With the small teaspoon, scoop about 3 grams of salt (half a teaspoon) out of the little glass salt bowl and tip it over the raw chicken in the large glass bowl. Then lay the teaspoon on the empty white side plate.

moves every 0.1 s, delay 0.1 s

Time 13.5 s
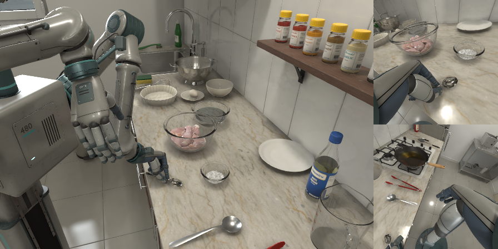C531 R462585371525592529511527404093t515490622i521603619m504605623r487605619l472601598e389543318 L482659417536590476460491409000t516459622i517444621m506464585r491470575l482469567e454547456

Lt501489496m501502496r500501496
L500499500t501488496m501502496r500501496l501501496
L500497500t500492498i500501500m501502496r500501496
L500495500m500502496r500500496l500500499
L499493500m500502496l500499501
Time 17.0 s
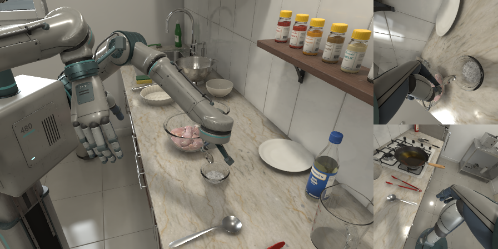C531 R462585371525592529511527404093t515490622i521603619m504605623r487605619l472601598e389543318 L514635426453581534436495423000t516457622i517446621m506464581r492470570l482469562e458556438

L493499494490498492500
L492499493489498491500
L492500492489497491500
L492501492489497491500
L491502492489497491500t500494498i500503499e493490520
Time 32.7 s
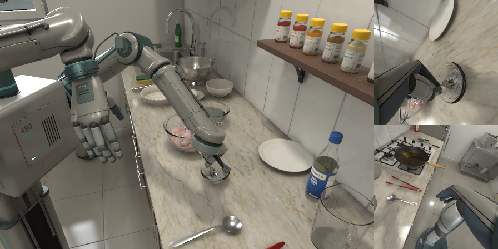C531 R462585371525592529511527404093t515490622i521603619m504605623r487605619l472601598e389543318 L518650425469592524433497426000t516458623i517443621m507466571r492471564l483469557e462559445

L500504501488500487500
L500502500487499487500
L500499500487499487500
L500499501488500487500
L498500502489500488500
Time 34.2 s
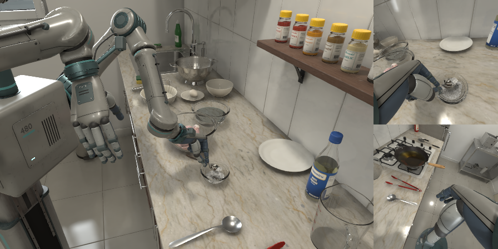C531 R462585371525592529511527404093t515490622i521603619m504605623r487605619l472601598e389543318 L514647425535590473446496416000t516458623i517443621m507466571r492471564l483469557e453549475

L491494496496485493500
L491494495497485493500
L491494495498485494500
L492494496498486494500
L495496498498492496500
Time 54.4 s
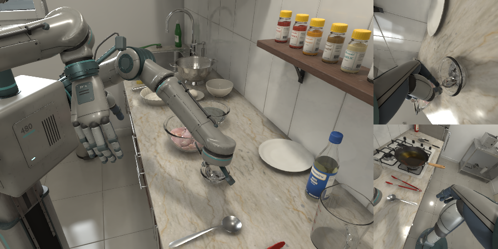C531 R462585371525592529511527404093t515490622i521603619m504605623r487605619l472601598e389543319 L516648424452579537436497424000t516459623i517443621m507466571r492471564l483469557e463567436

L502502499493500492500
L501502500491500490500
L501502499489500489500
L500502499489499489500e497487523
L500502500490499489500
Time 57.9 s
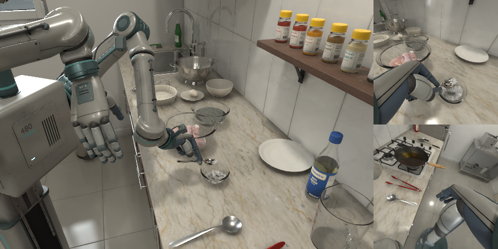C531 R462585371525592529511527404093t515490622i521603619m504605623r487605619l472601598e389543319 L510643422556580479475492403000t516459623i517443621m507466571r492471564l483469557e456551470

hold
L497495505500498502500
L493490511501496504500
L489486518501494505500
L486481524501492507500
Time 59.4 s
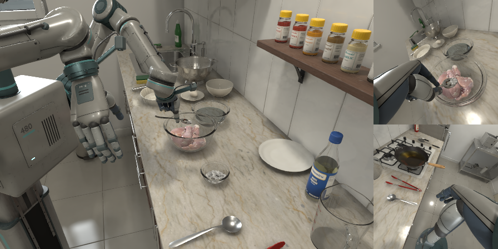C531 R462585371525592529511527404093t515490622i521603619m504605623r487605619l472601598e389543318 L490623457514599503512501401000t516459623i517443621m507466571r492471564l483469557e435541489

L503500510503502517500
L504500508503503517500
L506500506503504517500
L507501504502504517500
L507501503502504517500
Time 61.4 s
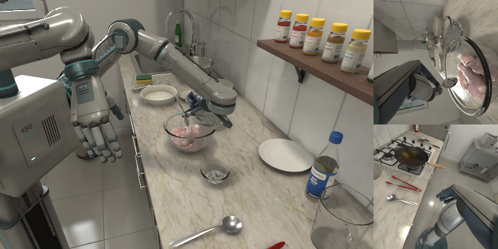C531 R462585371525592529511527404093t515490622i521603619m504605623r487605619l472601598e389543319 L499623464426564522480510403000t516459623i517443621m507466571r492471564l483469557e456551450

Lt502489496
L502498495
L506493485499503499500
L510488473497506498500
L514486463496509497500
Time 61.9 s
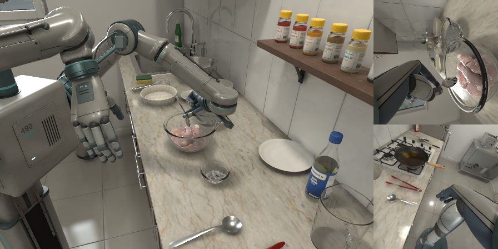C531 R462585371525593529511527404093t515490622i521603619m504605623r487605619l472601598e389543319 L500622461427565523479510403000t516459623i517443621m507466571r492471564l483469557e456551448

L516489462495511496500
L514497470494513496500
L511505478493515496500
L509512485493515495500
L508517486493515495500
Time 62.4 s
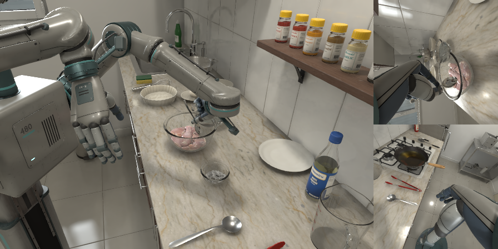C531 R462585371525592529511527404093t515490622i521603619m504605623r487605619l472601598e389543319 L508619444438572531458502409000t517459623i517443621m507466571r492471564l483469557e455551443

L509522483493515495500
L511524479493513496500
L511523477495509497500
L510519478498504498500
L507514483499502499500
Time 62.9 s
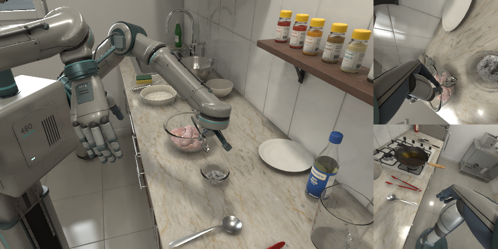C531 R462585371525592529511527404093t515490622i521603619m504605623r487605619l472601598e389543319 L513630434452580536437497423000t517459623i517443621m507466571r492471564l483469557e458553447

L505508489
L502504494
L500502497
Lt500489496
hold
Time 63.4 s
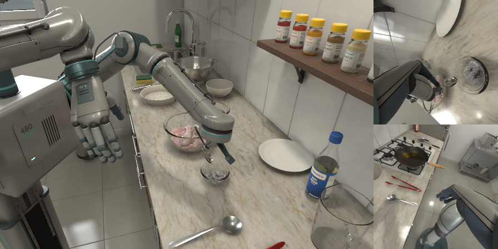C531 R462585371525592529511527404093t515490622i521603619m504605623r487605619l472601598e389543319 L516635429453581536435496424000t517459623i517443621m507466571r492471564l483469557e460558442

hold
L501509499502501504500
L501518498503503508500
L501522498503502507500
L501520499502501503500
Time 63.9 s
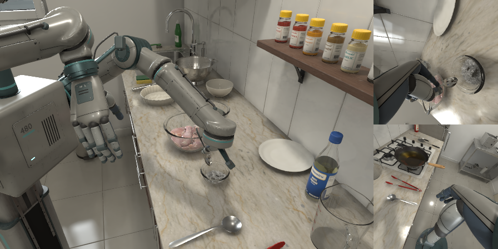C531 R462585371525592529511527404093t515490622i521603619m504605623r487605619l472601598e389543319 L516638428449577539434494425000t516459623i517443621m507466571r492471564l483469557e462562440

L501516499500500500500
L501513499498500498500
L503509498497500496500
L504506497496500495500
L504504496495500495500
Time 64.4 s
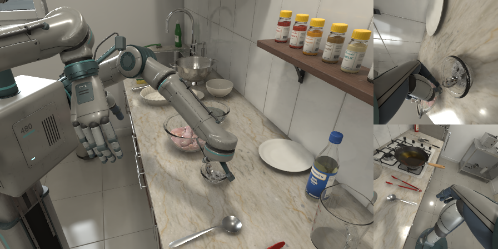C531 R462585371525592529511527404093t515490622i521603619m504605623r487605619l472601598e389543319 L517647427450577539434494425000t516459623i517443621m507466571r492471564l483469557e464567439

L503503497494500494500
L502503498492500492500
L502502499490500490500
L501502499490500489500
L501503499489500489500
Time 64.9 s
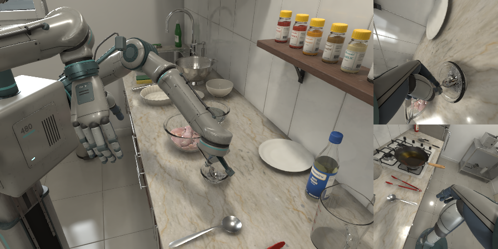C531 R462585371525592529511527404093t515490622i521603619m504605623r487605619l472601598e389543318 L519649425461588528433493426000t516459623i517443621m507466571r492471564l483469557e465563447

L500504500488500488500
L500503501488500487500
L500501501487499486500
L500500501487499486500
L499500501488500487500
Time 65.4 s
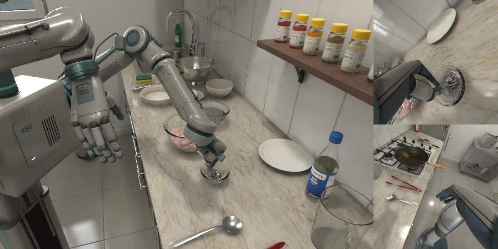C531 R462585371525592529511527404093t515490622i521603619m504605623r487605619l472601598e389543318 L520651424483598506431493428000t516459623i517443621m507466571r492471564l483469557e463559463

L498500502489500488500
L498499502490500490500
L498498501492500492500
L498499502492499492500e494498515
L498499503492499491500
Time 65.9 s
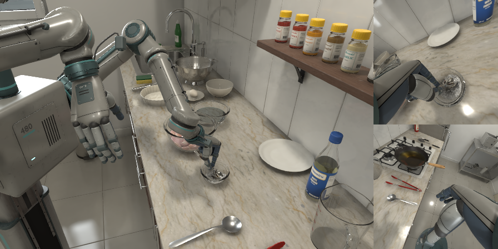C531 R462585371525592529511527404093t515490622i521603619m504605623r487605619l472601598e389543318 L520650424504599486430493429000t516459623i517443621m507466571r492471564l483469557e460558477

L497498504491500490500
L495498505491499490500
L493497502492495491500
L491496499494490492500
L491495497495487493500
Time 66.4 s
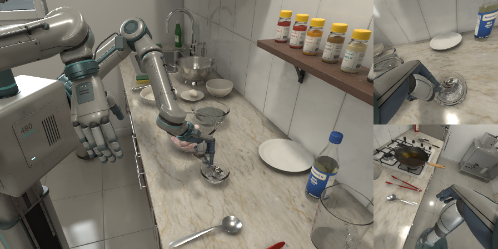C531 R462585371525592529511527404093t515490622i521603619m504605623r487605619l472601598e389543318 L518649425522593471431493428000t516459623i517443621m507466571r492471564l483469557e456558486

L491496496495487493500
L490496496496486493500
L491495497497486494500
L491494496497486494500
L491494496497486494500
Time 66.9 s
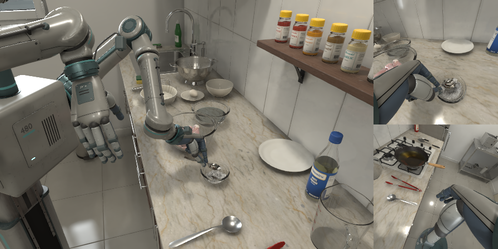C531 R462585371525592529511527404093t515490622i521603619m504605623r487605619l472601598e389543319 L514647424540587470448494415000t516459623i517443621m507466571r492471564l483469557e457556481

L490494495497486494500
L491495496498487494500
L495497497499492497500
hold
hold
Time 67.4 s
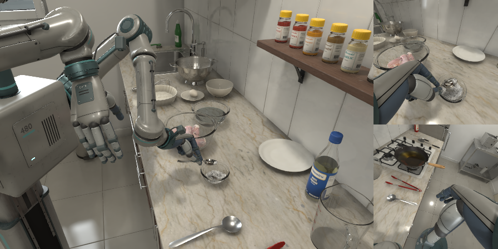C531 R462585371525592529511527404093t515490622i521603619m504605623r487605619l472601598e389543319 L510643422556580478471494404000t516459623i517443621m507466571r492471564l483469557e458554473

L500500501500500500500
hold
hold
hold
hold
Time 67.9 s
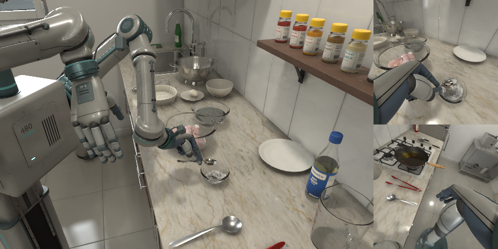C531 R462585371525592529511527404093t515490622i521603619m504605623r487605619l472601598e389543319 L510643422556580478472494404000t516459623i517443621m507466571r492471564l483469557e458554473

hold
hold
L498495506500498501500
L496491513501496503500
L493486520501494506500
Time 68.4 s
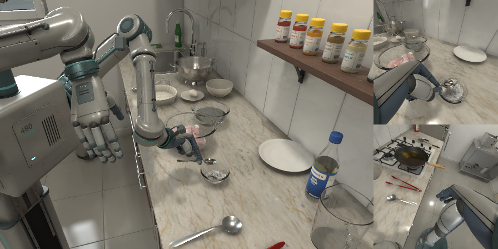C531 R462585371525592529511527404093t515490622i521603619m504605623r487605619l472601598e389543319 L509642423556580479473494404000t516459623i517443621m507466571r492471564l483469557e457553474

L491482527501492507500
L489478534502490509500
L488476539502489511500
L487476542502488511500
L487478543502487512500
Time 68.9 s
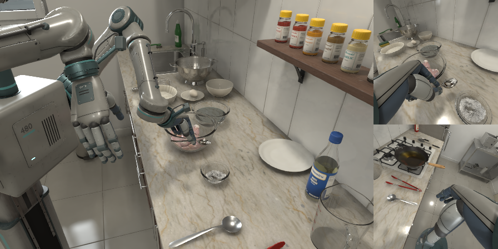C531 R462585371525592529511527404093t515490622i521603619m504605623r487605619l472601598e389543318 L504632439545588489489494401000t516459623i517443621m507466571r492471564l483469557e448549487

L488482541503488513500
L491485538504491514500
L494490531504495516500
L497493523504497517500
L500496517505500517500
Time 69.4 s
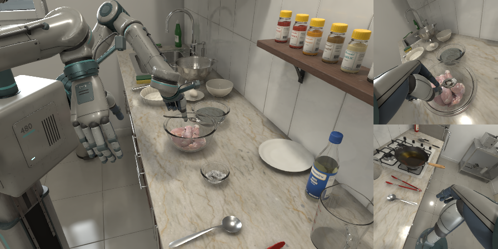C531 R462585371525592529511527404093t515490622i521603619m504605623r487605619l472601598e389543318 L497624461522598500508498400000t516459623i517443621m507466571r492471564l483469557e437545495

L502499513505502518500
L504500510504503518500
L505500508503503517500
L506500507502504516500
L506500505502504517500
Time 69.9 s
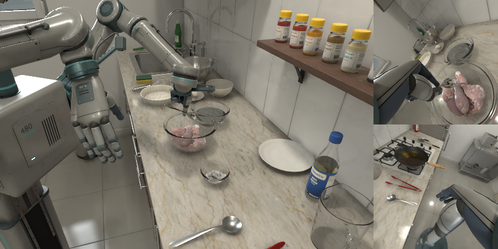C531 R462585371525592529511527404093t515490622i521603619m504605623r487605619l472601598e389543319 L497623468489599508503508400000t516459623i517443621m507466571r492471564l483469557e440542487

L507501504502504517500
L508501502502504517500
L509501501501504517500
L509501500501505517500
L509502500501505517500
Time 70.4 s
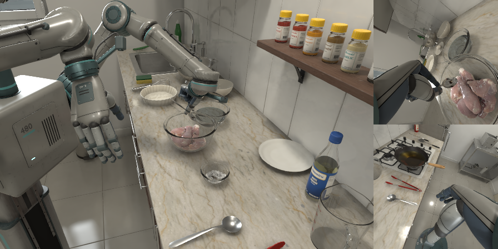C531 R462585371525592529511527404093t515490622i521603619m504605623r487605619l472601598e389543319 L500623470459590513493511401000t516459623i517443621m507466571r492471564l483469557e448543474

L509502500501504517500
L509502500501504517500
L508502499500505517500
L507501499500504514500
L506501500501503511500
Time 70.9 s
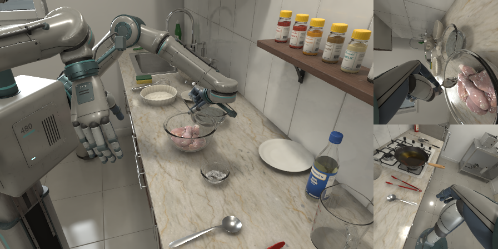C531 R462585371525592529511527404093t515490622i521603619m504605623r487605619l472601598e389543319 L504623470433572519482508402000t516459623i517443621m507466571r492471564l483469557e457550459

L503500500501502506500
L500500500
hold
hold
hold
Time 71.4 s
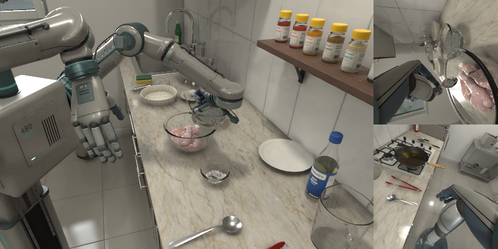C531 R462585371525592529511527404093t515490622i521603619m504605623r487605619l472601598e389543319 L505623470426564521478507403000t516459623i517443621m507466571r492471564l483469557e459554454

hold
hold
L510496498498502496500
L520492495496504492500
L528491493494505489500
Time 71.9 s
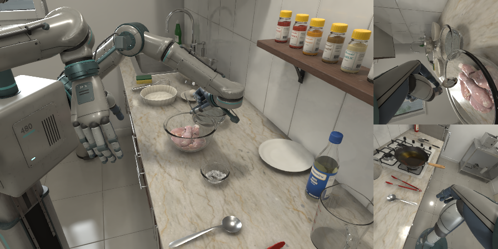C531 R462585371525592529511527404093t515490622i521603619m504605623r487605619l472601598e389543318 L507622470428566521477506403000t516459623i517443621m507466571r492471564l483469557e459553454

L532494491493506486500
L533498491493507485500
L533501491493508485500
L532505491492508484500
L531507491492507484500
